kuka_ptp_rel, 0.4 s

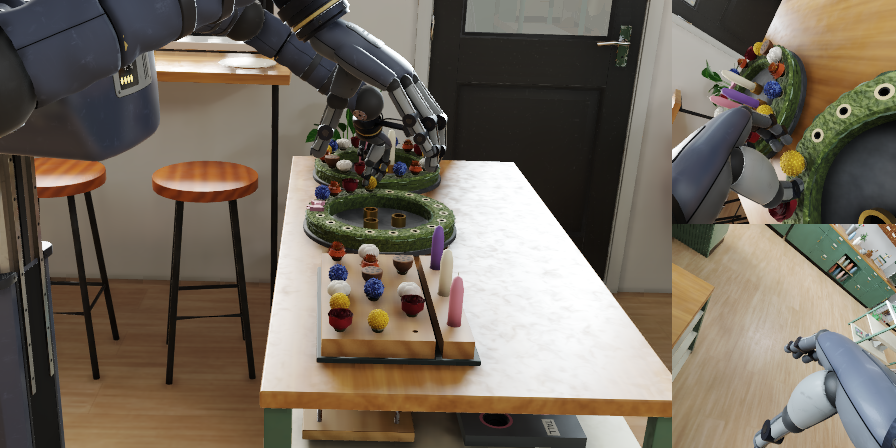R joints 91 66 -71 122 -109 86 -126, 501 -268 410, 0 0 -100, 100 0 0, 96, tips 15 -12 123, 21 106 124, 4 106 125, -13 107 122, -28 104 102. L joints 34 80 -67 71 46 -57 85, 374 726 76, -20 6 -98, -28 -96 0, 42, tips 15 -18 125, 24 -76 126, 6 -75 125, -10 -42 64, -22 -40 58. Torso joints 800. Base. Camera 603 -1109 640, -15 93 -34, 98 18 3

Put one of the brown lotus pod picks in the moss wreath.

R: PTP_REL {A1 -0.02, A2 -0.01, A3 -0.01, A4 -0.06, A5 0.00, A6 -0.03, A7 -0.05}
L: PTP_REL {A1 1.82, A2 7.24, A3 2.50, A4 14.26, A5 -0.01, A6 -5.48, A7 -1.38}
L: GRIP(42.6)
